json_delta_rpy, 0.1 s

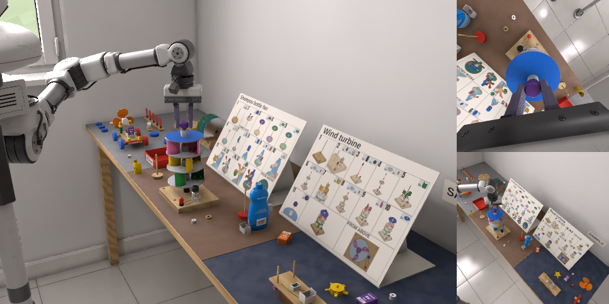R 716 -111 252, 0 0 -100, -66 75 0, 29. Base. Camera -276 -1149 698, 71 61 -35, 65 -76 0

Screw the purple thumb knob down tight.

{"arm": {"rotation": {"roll": 0.1, "pitch": 0.0, "yaw": -13.2}, "grip": 0.21}}
